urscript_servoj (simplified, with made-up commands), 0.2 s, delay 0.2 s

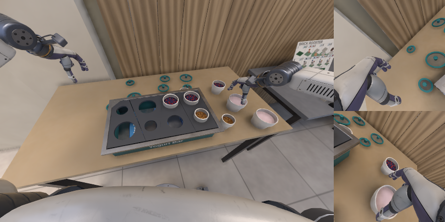R joints 110 65 -121 97 85 -41 21, 603 -350 110, 0 0 -100, 97 26 0, 96, tips 15 -12 123, 24 104 125, 6 106 125, -10 40 66, -21 39 60. L joints 94 77 -77 99 77 -73 27, 561 440 238, 0 0 -100, -100 -7 0, 80, tips 15 1 124, 23 -94 125, 6 -94 126, -10 -40 66, -21 -40 59. Torso joints 609. Base. Camera 125 5 535, 62 4 -78, 6 -100 0
right: servoj([1.9260, 1.1342, -2.1110, 1.6933, 1.4774, -0.7191, 0.3602])
right: rq_move(0)
right: set_thumb([0.015, -0.012, 0.123])
right: set_index([0.024, 0.104, 0.125])
right: set_middle([0.006, 0.106, 0.125])
right: set_ring([-0.010, 0.040, 0.066])
right: set_little([-0.021, 0.039, 0.060])
left: servoj([1.6454, 1.3399, -1.3510, 1.7352, 1.3485, -1.2779, 0.4743])
left: rq_move(43)
left: set_thumb([0.015, 0.001, 0.124])
left: set_index([0.023, -0.094, 0.125])
left: set_middle([0.006, -0.094, 0.126])
left: set_ring([-0.010, -0.040, 0.066])
left: set_little([-0.021, -0.040, 0.059])
set_torso([0.609])
set_base([0.000, 0.000, 0.0000])

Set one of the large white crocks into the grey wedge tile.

right: servoj([1.8900, 1.1581, -2.0905, 1.6128, 1.5552, -0.7033, 0.2188])
right: set_index([0.024, 0.106, 0.125])
right: set_little([-0.021, 0.039, 0.059])
left: rq_move(44)
left: set_thumb([0.015, 0.000, 0.124])
set_base([0.000, 0.000, -0.0002])
